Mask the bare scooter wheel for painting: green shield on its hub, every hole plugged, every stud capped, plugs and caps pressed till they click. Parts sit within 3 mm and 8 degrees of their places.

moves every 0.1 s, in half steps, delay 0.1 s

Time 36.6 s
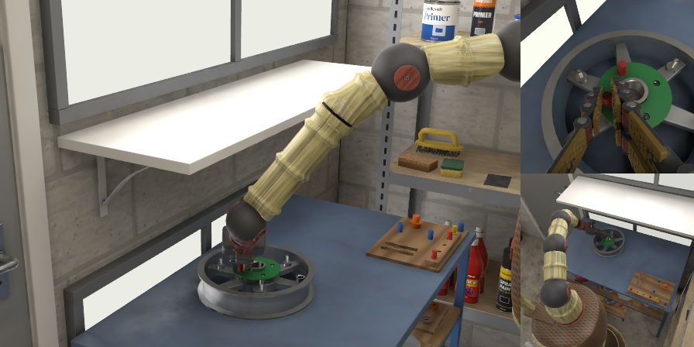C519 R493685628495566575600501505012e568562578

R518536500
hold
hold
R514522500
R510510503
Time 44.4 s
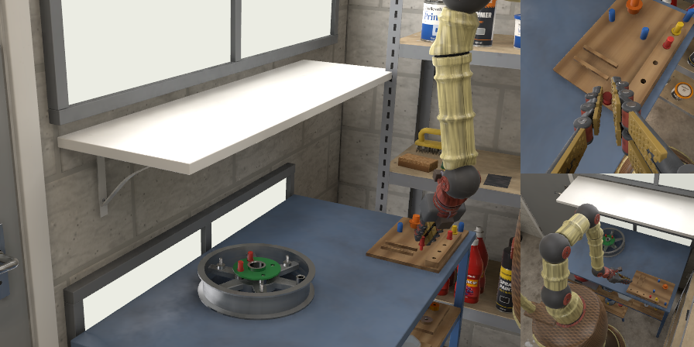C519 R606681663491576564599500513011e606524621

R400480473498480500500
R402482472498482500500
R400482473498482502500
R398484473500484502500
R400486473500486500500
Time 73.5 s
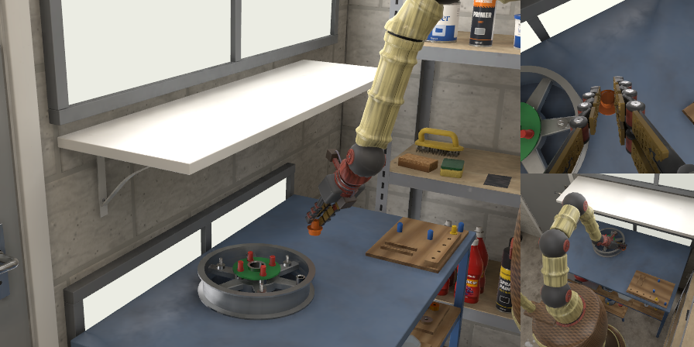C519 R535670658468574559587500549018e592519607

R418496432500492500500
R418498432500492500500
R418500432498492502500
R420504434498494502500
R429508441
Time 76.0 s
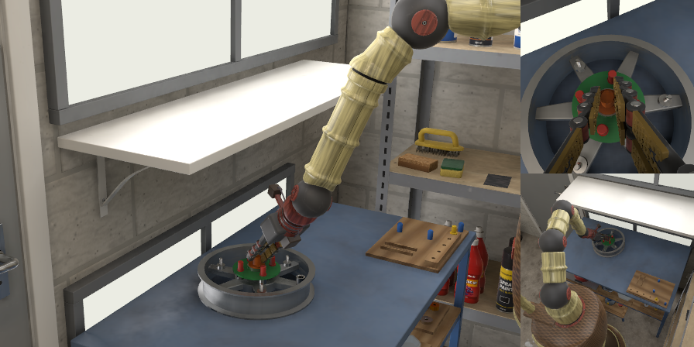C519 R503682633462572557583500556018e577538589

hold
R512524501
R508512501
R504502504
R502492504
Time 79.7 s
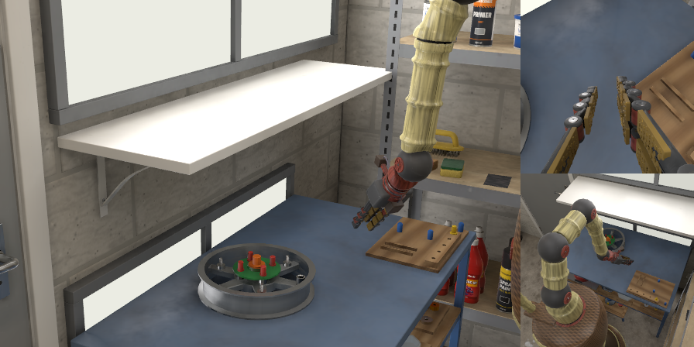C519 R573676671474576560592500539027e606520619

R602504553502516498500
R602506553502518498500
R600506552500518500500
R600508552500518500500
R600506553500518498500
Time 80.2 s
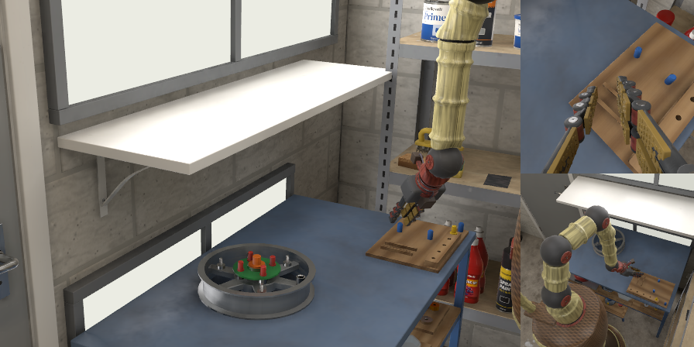C519 R602678687484576563597501525027e621521636

R602508551500520498500
R600508552502520500500
R600512550502520500500
R598512550500518498500
R589514545500516498500
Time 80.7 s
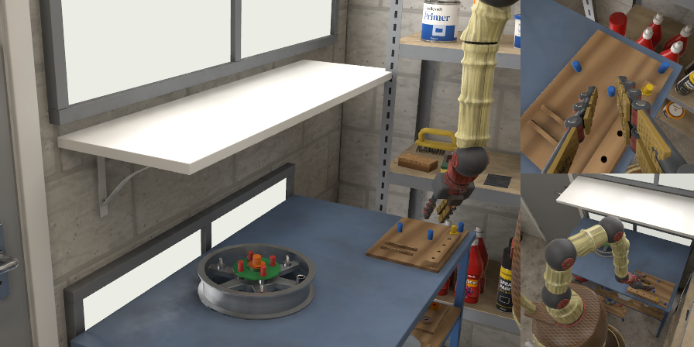C519 R629682700495577564600500508027e636524649

R575512538500514500500
R553514522500512500500
R532512515502508498500
R515508504
Re488504534
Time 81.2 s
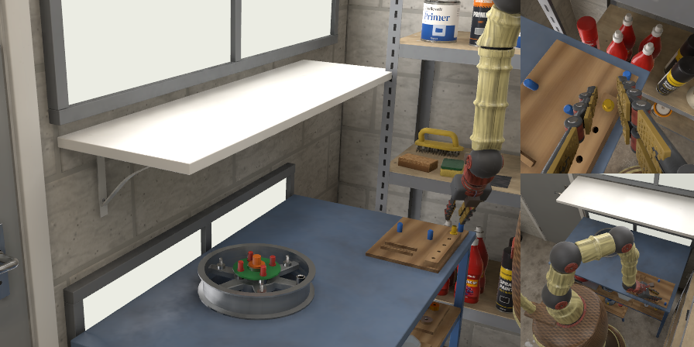C519 R641686707500577564600500500027e644528655

R502496498
Re490498523
hold
hold
R499498494
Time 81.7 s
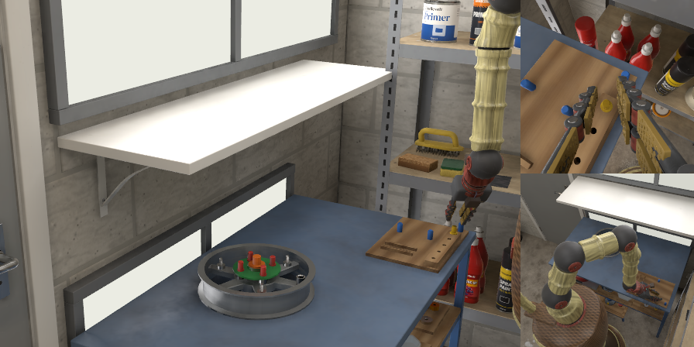C519 R641686707501576564600500499027e643528658

R497502490500500502500
R497506492
R500512496
R500516498
R502516498
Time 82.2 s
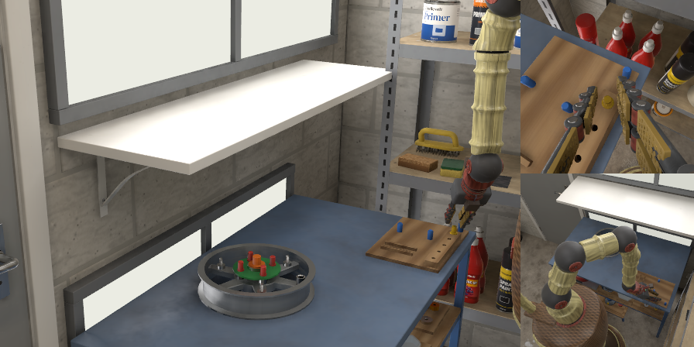C519 R640689706500577564600500499027e642531659

R502512498
R502508498500500500480
R500502498
Re491506507
hold
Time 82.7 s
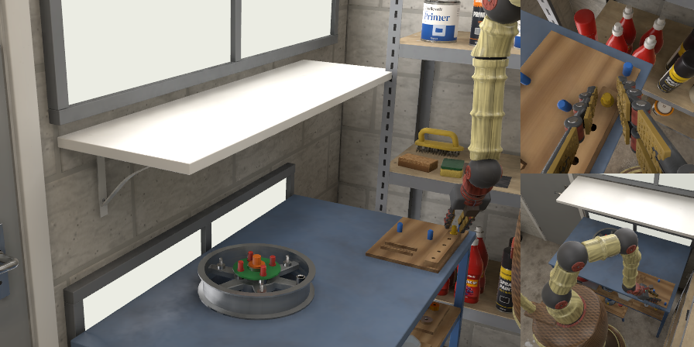C519 R640692706500577564600500499027e642534660

R502498498
hold
hold
hold
hold
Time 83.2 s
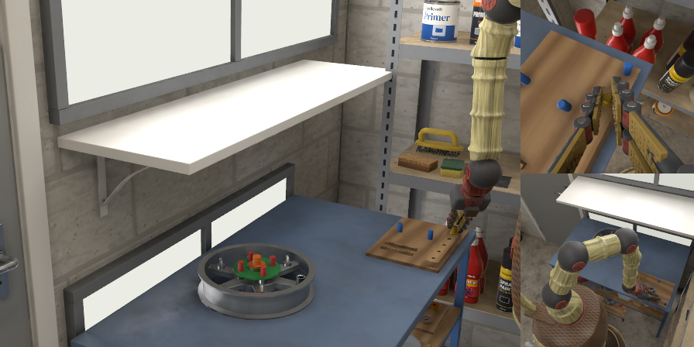C519 R641692706500577564600500499012e641534660

hold
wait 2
R500496496
hold
R500496496
hold
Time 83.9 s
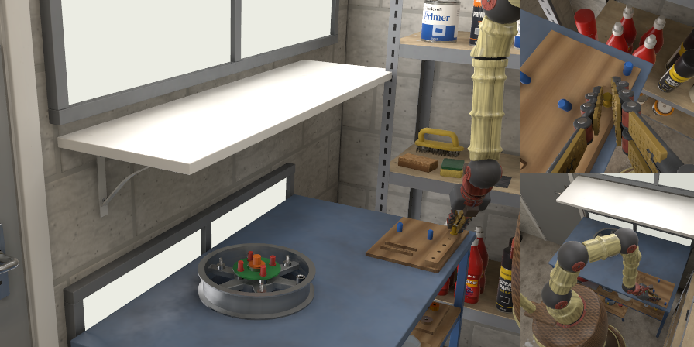C519 R640692706500577564600500499012e641534660

hold
R499476494
R491456489500498500500
R465448472500494500500
R438454450500488500500
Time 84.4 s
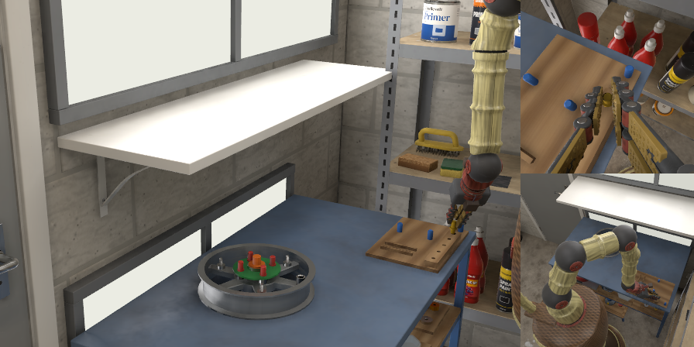C519 R637685704499577564600500502012e639527656

R421462436500484500500
R412472433500482500500
R412478433500482500500
R412482433500482502500
R412482433500480502500
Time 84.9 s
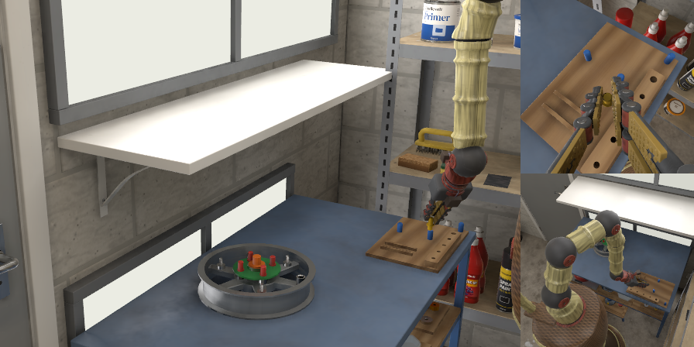C519 R617679688491576564599499515012e626521644

R412484431500480502500
R412486431498482500500
R412488431498482500500
R410488431500480500500
R410488431500482502500
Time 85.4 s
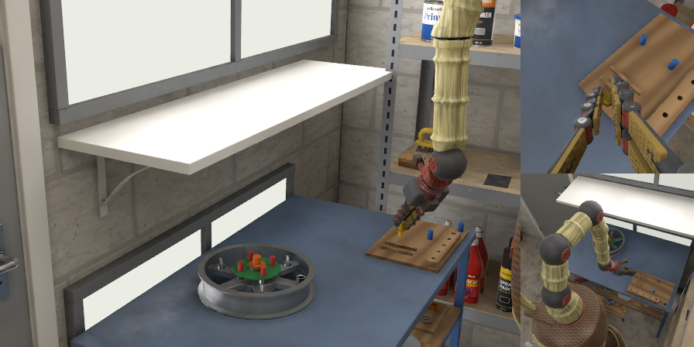C519 R591675669479576561594499533012e610518624

R412490431498484502500
R412492431498484502500
R412492433498484500500
R412492433498486500500
R414494433498486500500
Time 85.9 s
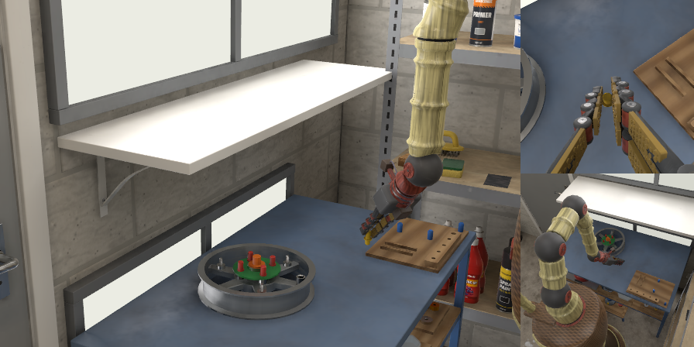C519 R567674651471577558589499545012e600516607

R412494433500488502500
R412496433500488502500
R414498433498490500500
R414498435498492500500
R415500437498492502500
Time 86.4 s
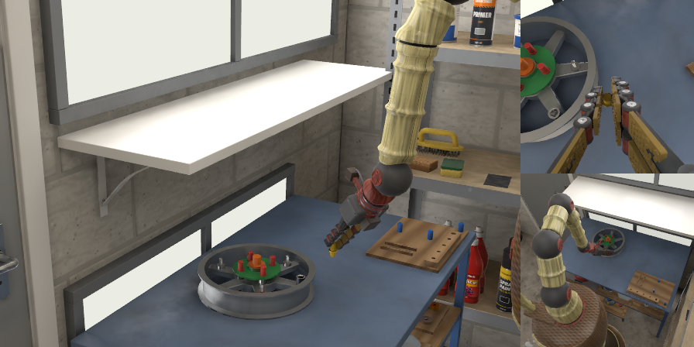C519 R546674635466576555585499553012e593518594

R425504442498492502500
R438506450
R458510468
R476514482500498500500
R493510495
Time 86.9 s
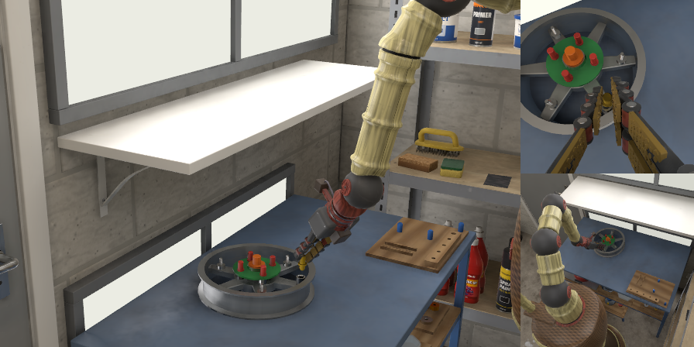C519 R528677622464577553583500556012e586523584

R500500498
hold
hold
hold
hold
R502498504
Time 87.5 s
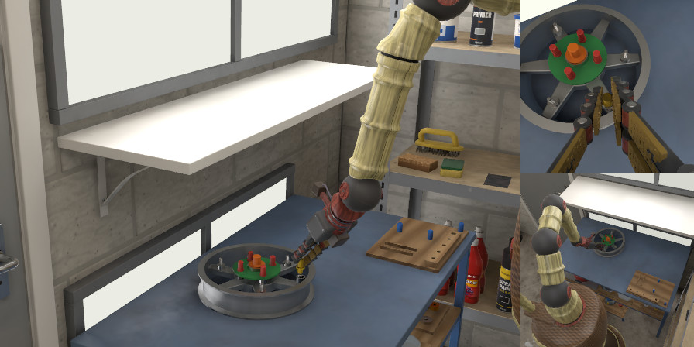C519 R528678621464576553582500557012e586524583

R505498506
hold
hold
hold
R502502502496500498500
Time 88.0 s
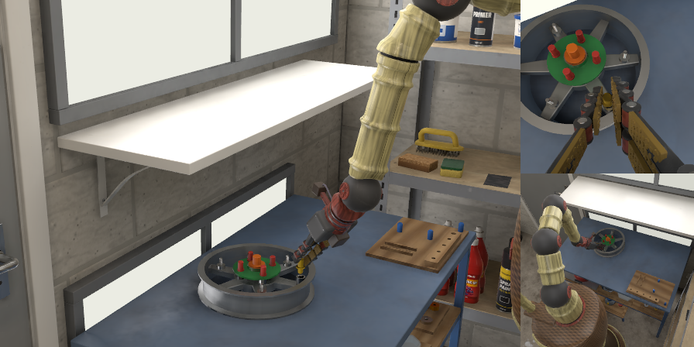C519 R528678622464576553582500557012e586524584

R504508504492500497500
R504512504
R504512504
R504514502
R504516500
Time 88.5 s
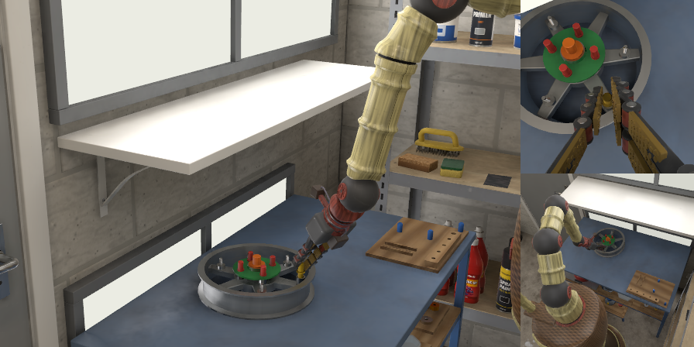C519 R528681622465579550583501556012e585525585

R506522499
R508526499
R514528498
R516536498
R516536498
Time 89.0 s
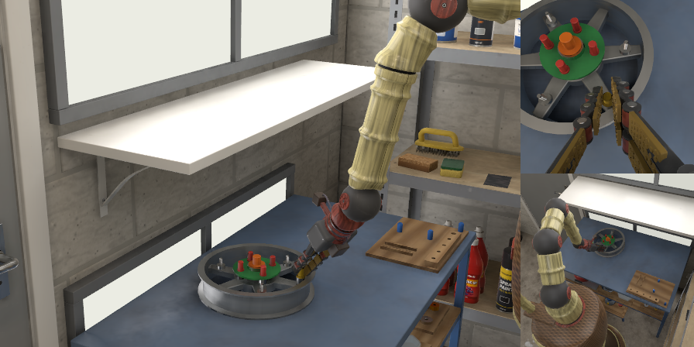C519 R529685622463577552582501557012e584530585

R516536498
hold
hold
R512524501
R506512501
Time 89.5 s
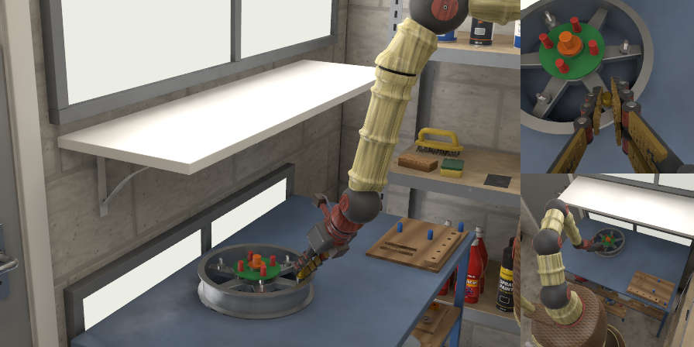C519 R529685622464577552582500557012e583531584

R504500502
R502492502
R502490502
Re490494505
R502488502
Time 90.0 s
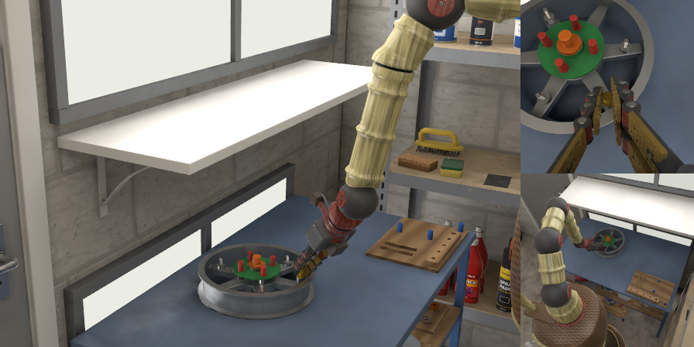C519 R529685622466579550582500557012e584529585

hold
R502488502500500502510
R502488502500500502508
hold
hold
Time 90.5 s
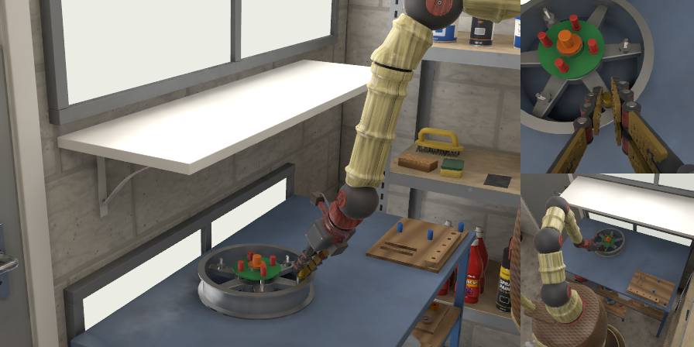C519 R529685622465579550582500557012e583528586

hold
hold
hold
hold
hold
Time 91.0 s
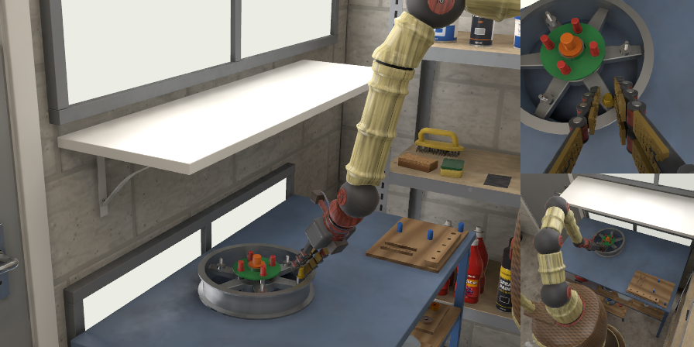C519 R528684622465579550582500557020e584528586

hold
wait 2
R509480507
R516466518500502500508
R537466546502504502500
R560480572502506502500
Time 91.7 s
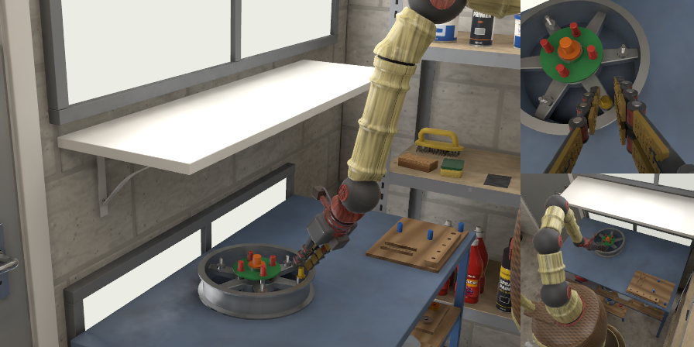C519 R530680624465579551583500556020e585525587

R574490587502508504500
R574494591504510504500
R574496589504512504500
R574498589504512502500
R574500589506514501500
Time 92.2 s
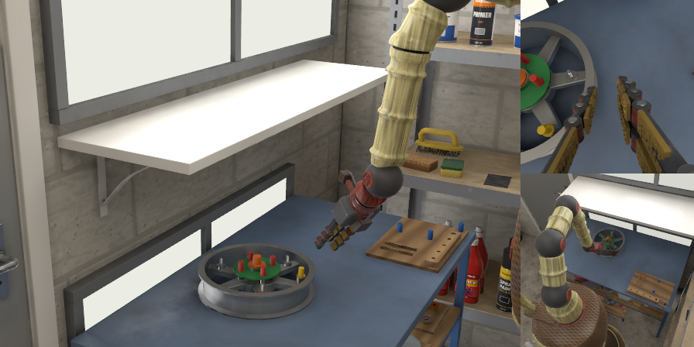C519 R547678645467577555587502550028e593522601

R574502589506514501500
R574502589506514503500
R574504591504514502500
R576506590504514502500
R574504591506516501500
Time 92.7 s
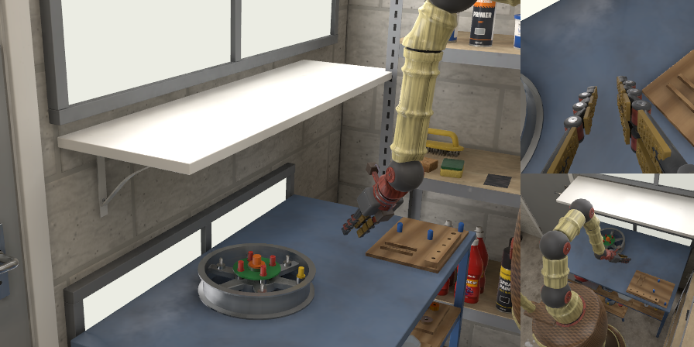C519 R566679668473574561592502539028e601524618

R576506588506516501500
R574508587506516501500
R574508587506514499500
R572508587506514499500
R574512587506514499500
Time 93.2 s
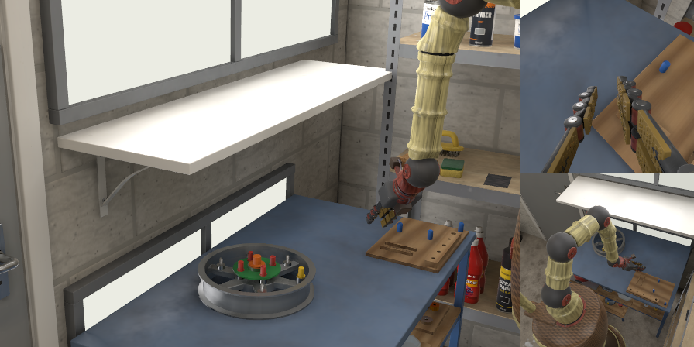C519 R587682694481571568597501526028e613530639

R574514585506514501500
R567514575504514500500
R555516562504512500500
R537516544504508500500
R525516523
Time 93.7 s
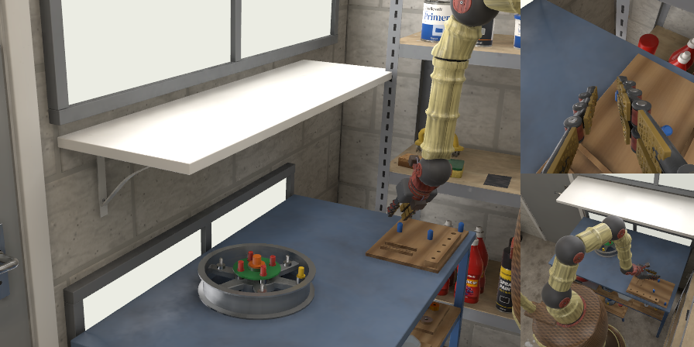C519 R604687714489568572599501515028e623537651

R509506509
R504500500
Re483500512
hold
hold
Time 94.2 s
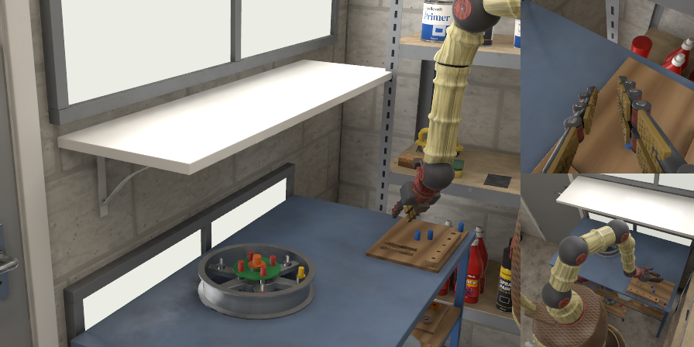C519 R606689717489568573599500514028e623538653

hold
R503488494500508500500
R507482487500516500500
R510482481502524500500
R515488474500532500500
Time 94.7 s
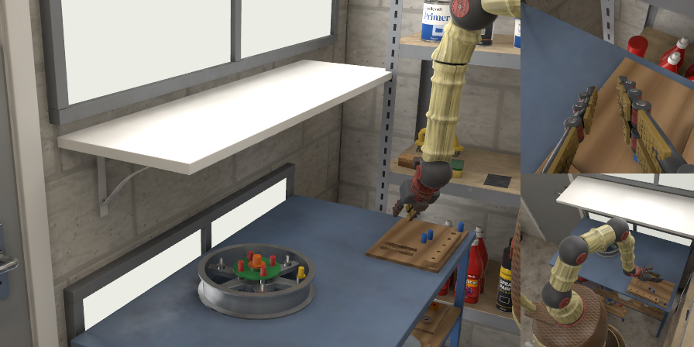C519 R606687716493568573600501509028e621537652

R517492472500536500500
R517494474500538500500
R517498474500538500500
R517498474500538500500
R517500474500538500500
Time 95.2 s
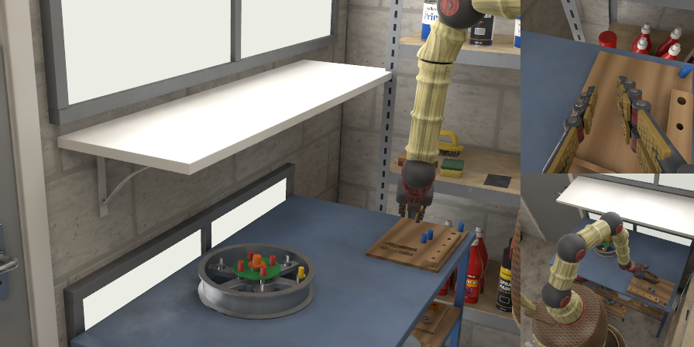C519 R610686710516568572597500477028e612536647

R515502474500536500500
R514504476500534500500
R512504481500528498500
R509506487500520498500
R507508491500514500500
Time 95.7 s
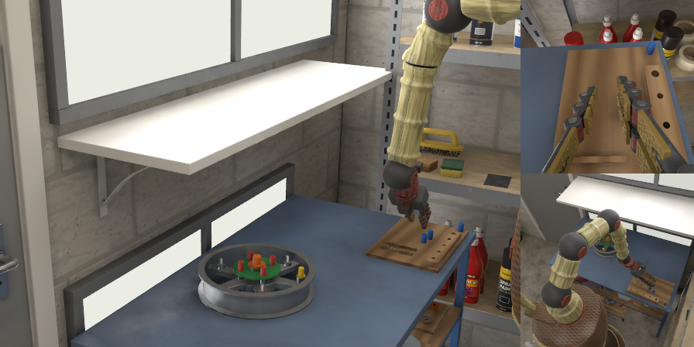C519 R614688704538567563586500448028e606538645

hold
hold
hold
hold
hold
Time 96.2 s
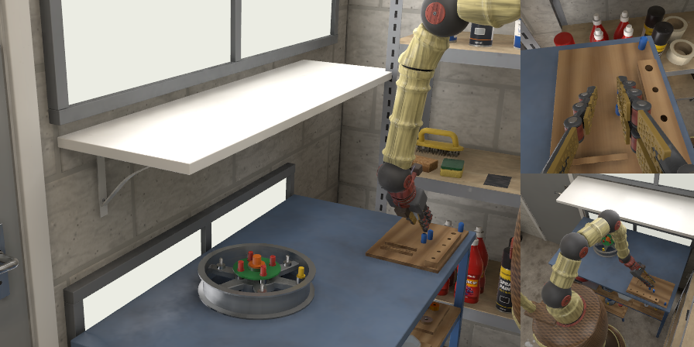C519 R615689703542567561582500443028e604540645

hold
R500496496
hold
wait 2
R504494496500494500500
R503492494500486500500
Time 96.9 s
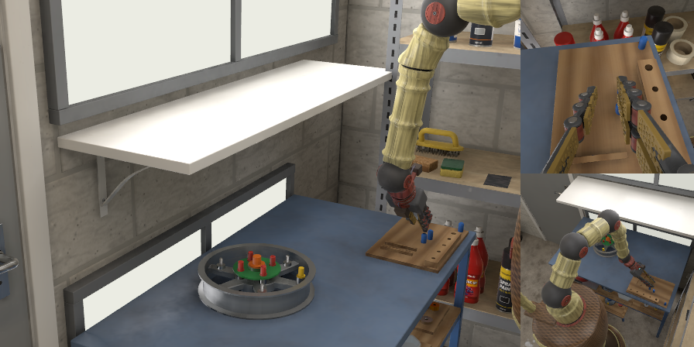C519 R614689703542567561582500443028e604540645

R505490489500476500500
R507492487500468500500
R509494487502464500500
R507498487502464500500
R507500487500466500500
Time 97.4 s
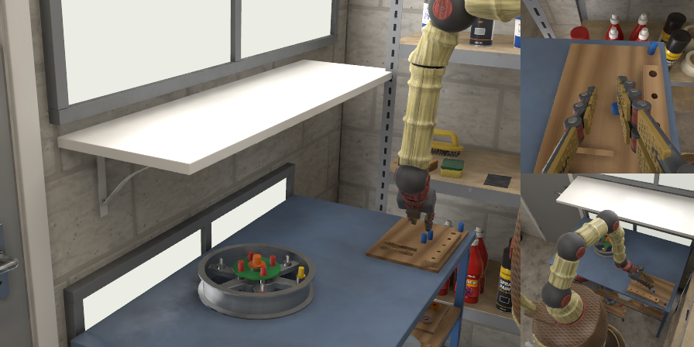C519 R616688701525567570594500467028e610537643

R507500487500472500500
R505500489500478500500
R503502494500486500500
hold
R502500498500498500500
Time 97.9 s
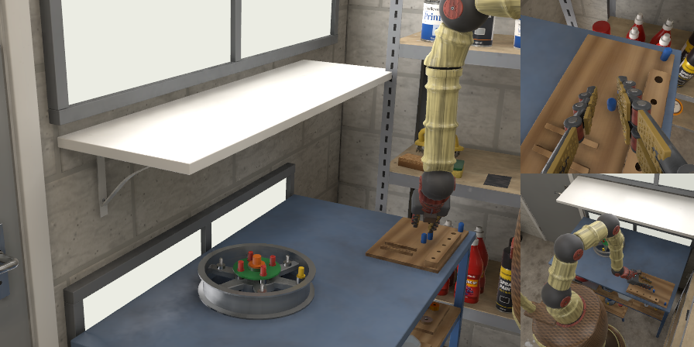C519 R617689698510568573599500486028e614537644

hold
R502496496
hold
hold
hold
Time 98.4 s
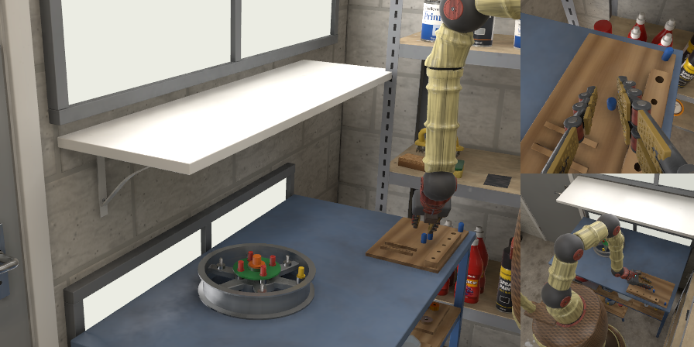C519 R617689698510568573599500487028e614537644

hold
R502496498
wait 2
R508498499500490500500
R514502500500480500500
R512508499502484502500
R506514499
R500520498500498500500
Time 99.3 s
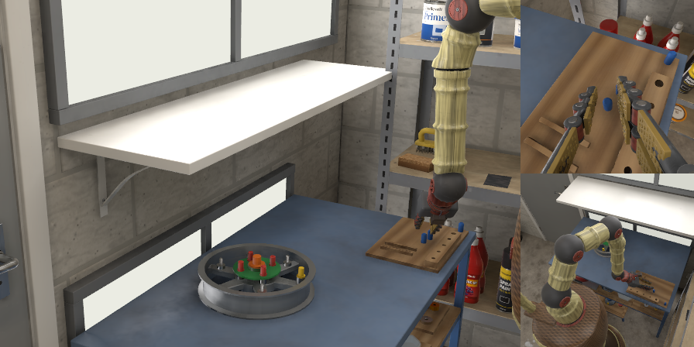C519 R618690698503567574600500496028e618538646

R498522498
R500518498
R502510498500500500480
R504502498
Re487504507
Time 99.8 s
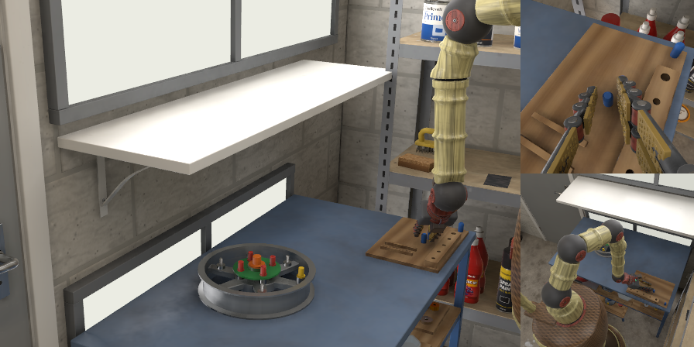C519 R618696698502568574600500497028e617544647

R502498498
R500498498
hold
hold
hold
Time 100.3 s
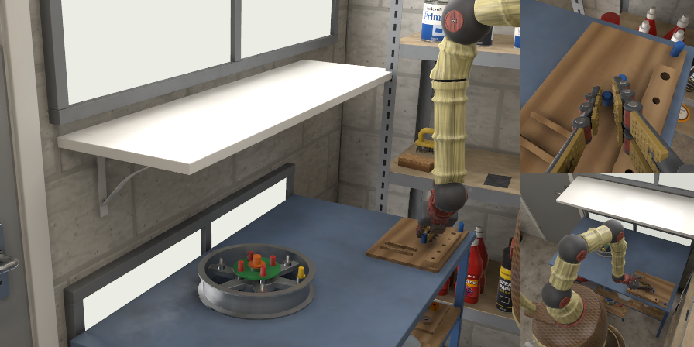C519 R618696698502568574600500497014e617544648

hold
hold
R491480495
R479464488500496500500
R451456477500490500500
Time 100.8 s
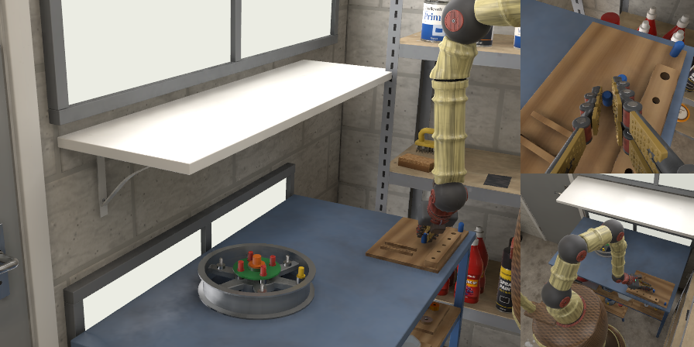C519 R618695698502568574600500497013e616543647

R428458466500484500500
R409464460502480502500
R403470458500478502500
R403476458500480500500
R403478458500480500500
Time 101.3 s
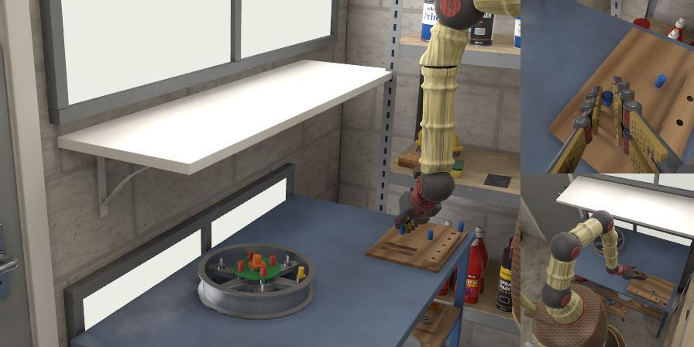C519 R596685689490567573599500513013e606533633

R403480456500480500500
R401480458498482502500
R403482458498482502500
R403484458500482500500
R403486456500484500500
